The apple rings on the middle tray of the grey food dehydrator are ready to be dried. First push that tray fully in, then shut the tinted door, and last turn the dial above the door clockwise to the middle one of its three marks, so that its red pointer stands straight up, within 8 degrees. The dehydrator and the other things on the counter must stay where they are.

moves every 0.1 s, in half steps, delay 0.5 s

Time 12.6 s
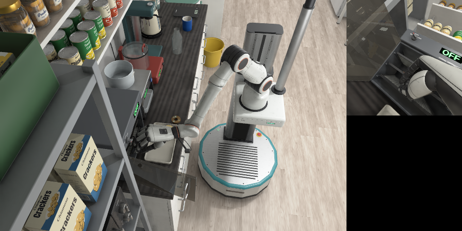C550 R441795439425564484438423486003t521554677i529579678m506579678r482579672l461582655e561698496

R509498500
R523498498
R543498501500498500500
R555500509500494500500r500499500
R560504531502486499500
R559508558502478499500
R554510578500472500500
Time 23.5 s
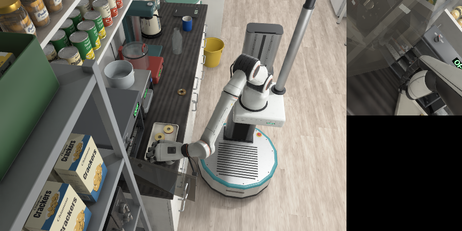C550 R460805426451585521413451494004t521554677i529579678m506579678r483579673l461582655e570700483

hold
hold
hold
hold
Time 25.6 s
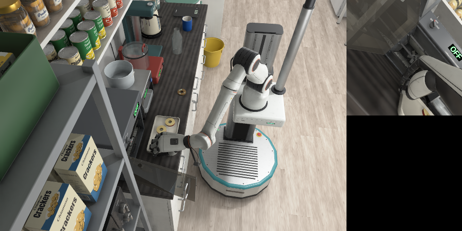C550 R464810445451585520413451494003t521554677i529579678m506579678r483579673l461582655e571695490

R515500568
R515498566500502500500
R514498565
R514500565
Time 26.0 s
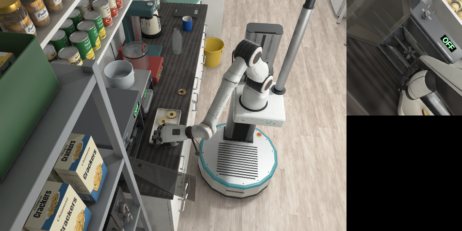C550 R466810460451585520413451494003t521554677i529579678m506579678r483579673l461582655e574690498

R515498562
R512498552
R509500538
R506500522
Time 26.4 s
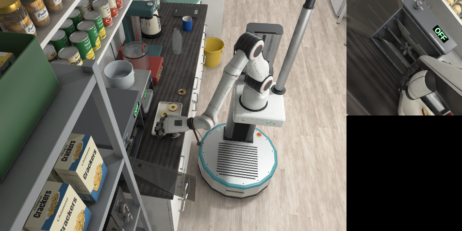C550 R469810474451585520413451494003t521554677i529579678m506579678r482579673l461582655e576686504

hold
hold
hold
hold
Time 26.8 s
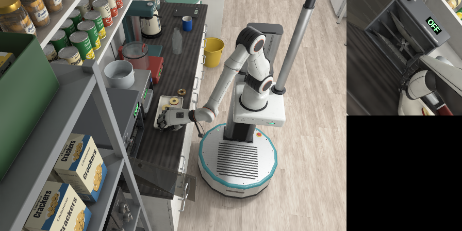C550 R471810484451585520413451494003t521554677i529579678m506579678r482579673l461582655e578684509

hold
R502500499
hold
hold
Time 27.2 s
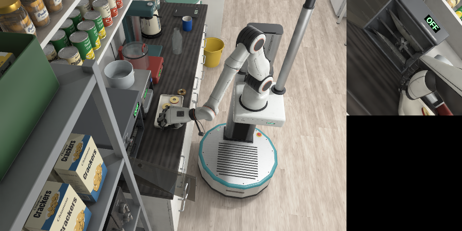C550 R472810486451585521413451494003t521554677i529579678m506579678r483579673l461582655e578684510

R500498500
hold
R500498500
R500488496
R499474489
R498456477
R496442464499498503500
R494430443497498504500
R494424423495498507500
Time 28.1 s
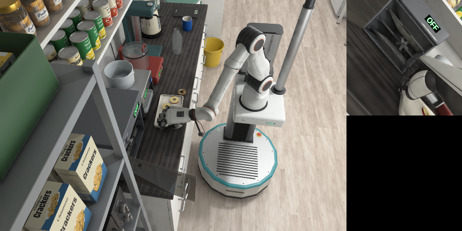C550 R472810486451585521413451494003t521554677i529579678m506579678r483579673l461582655e579684510

R495422411495498507500
R496422406495496507500
R497422402495496507500
R498426401494496505500
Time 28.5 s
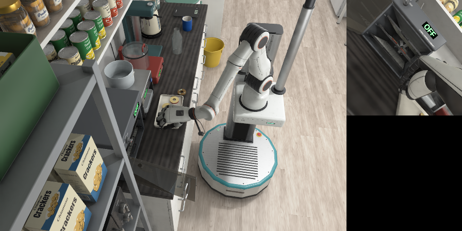C550 R471802481450584520413450494003t521554677i529579678m506579678r483579673l461582655e583682512

R498426401494496505500
R498426401494494505500
R501426402494494505500
R503426401493494504500
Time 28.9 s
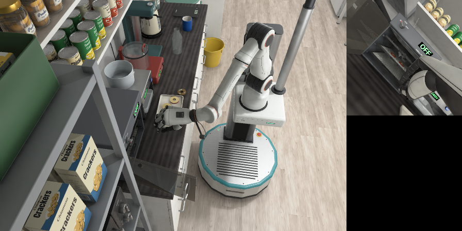C550 R470783460445582516416445495003t521554677i529579678m506579678r483579673l461582655e589681511

R503428401493496504500
R502430399493496504500
R505436395493494504500
R505442391491494504500
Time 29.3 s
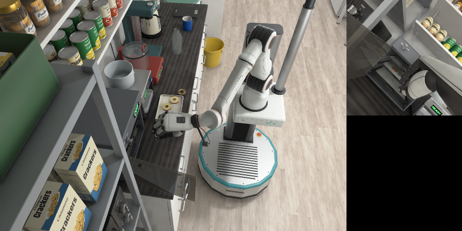C550 R469767437442581511418442495003t521554677i529579678m506579678r482579673l461582655e589682506

R504458389493494504500
R502476386494494501500
R500504386493494499500
R498530390493494499500
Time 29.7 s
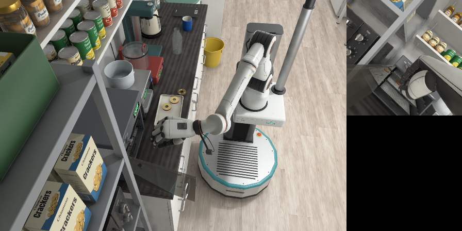C550 R469754418441580507419441495003t521554677i529579678m506579678r482579673l461582655e588684500

R496552400495494498500
R495564416495494498500
R498570445
R499566476
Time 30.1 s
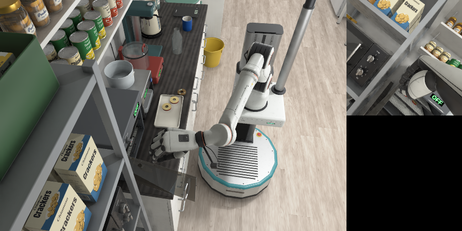C550 R470744390440580501420441495003t521554677i529579678m506579678r482579673l461582655e583694483

R502550499498498501500
R504538507
R502518508
hold
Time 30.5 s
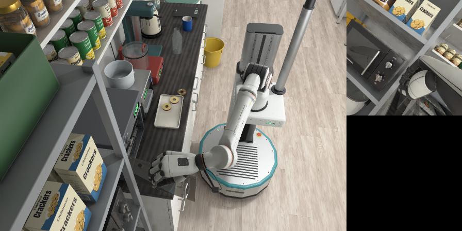C550 R470754370443582497418443494003t521554677i529579678m506579678r483579673l461582655e579705471

hold
hold
hold
hold
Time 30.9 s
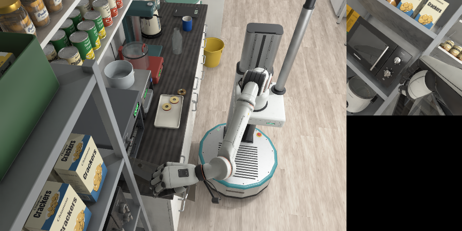C550 R470766367443582496418443494003t521554677i529579678m506579678r483579673l461582655e578710468

hold
R502498504
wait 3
R505498511
R511498522
R518496533499500503500
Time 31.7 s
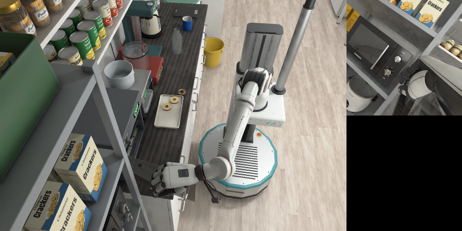C550 R470767368443582496418443494003t521554677i529579678m506579678r483579673l461582655e578709468

R524498540498500505500
R532500547499500507500
R537500553500498509500
R537496562500494509500
R533496568501490506500
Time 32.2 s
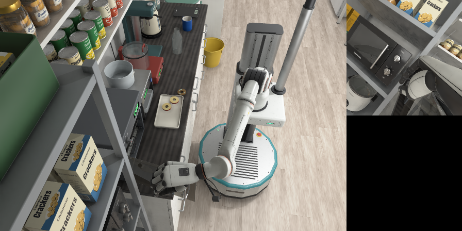C550 R471767370443582496418443494003t521554677i529579678m506579678r483579673l461582655e578707470

R529498577501488502500
R524500582500486500500
R516500588501490497500
R512500592501494497500
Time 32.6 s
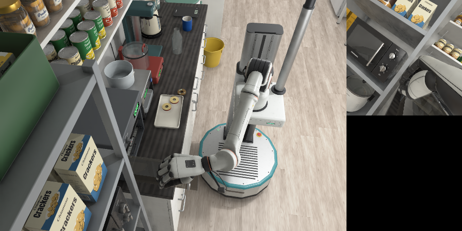C550 R478767381437578493423437493003t521554677i529579678m506579678r483579673l461582655e584696480

R501500593
R492500593
R482500591
R474498588
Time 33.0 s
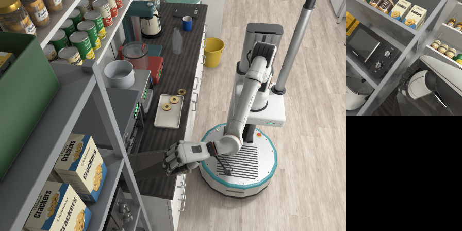C550 R483767395436576487425435487003t521554677i529579678m506579678r483579673l461582655e588688491

R464498586
R460498582
R453500576
R447498570
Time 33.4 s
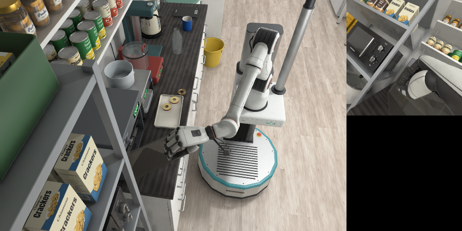C550 R483767417437576485426435484003t521554677i529579678m506579678r483579673l461582655e593680508

R449500560
R455500549500502500500
R461500534
R467498527
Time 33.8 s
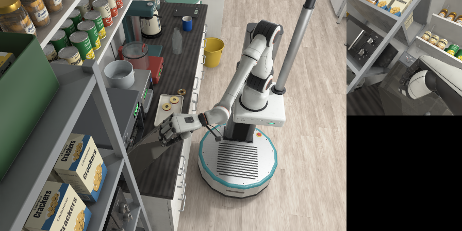C550 R475767435437576486425436484003t521554677i529579678m506579678r483579673l461582655e595679516

R468498525
R468498522
R475498517
R481498511
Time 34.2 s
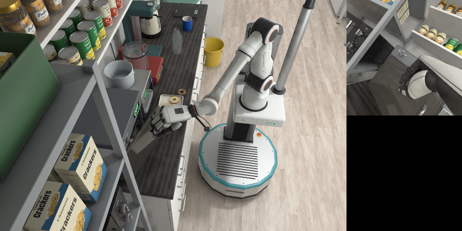C550 R465767446437577486425436484003t521554677i529579678m506579678r483579673l461582655e593679518

R490498507
hold
hold
hold
